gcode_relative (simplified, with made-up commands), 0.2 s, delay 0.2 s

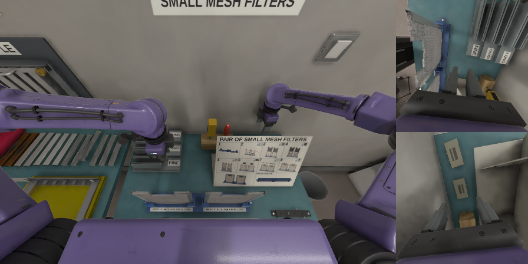R 540 -331 906, 0 -9 -100, -100 -4 0, 66. L 333 123 1007, 0 0 -100, 100 0 0, 22. Base. Head 0 55. Camera 122 0 1450, 57 0 -82, 0 -100 0

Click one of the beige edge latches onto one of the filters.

T1 G91 G1 X1.9 Y8.8 Z-40.1 A-1.9 B-0.1 C0.6 S66.4
